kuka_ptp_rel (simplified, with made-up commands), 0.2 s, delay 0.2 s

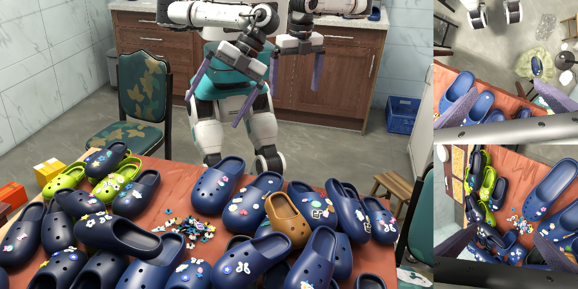R joints 107 18 -101 61 75 -109 53, 603 -271 285, 12 -56 -82, 32 81 -50, 128. L joints 103 13 -86 79 -79 99 -112, 479 24 257, 0 0 -100, 0 100 0, 128. Torso joints 222. Camera 1475 -512 732, -82 24 -52, 28 96 0

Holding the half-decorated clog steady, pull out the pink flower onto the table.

R: PTP_REL {A1 -0.04, A2 -0.12, A3 0.09, A4 -0.32, A5 -0.11, A6 -0.02, A7 -0.22}
L: PTP_REL {A1 -0.06, A2 -0.06, A3 0.11, A4 -0.23, A5 -0.07, A6 0.13, A7 -0.15}
SET_torso({t1 -19.8})
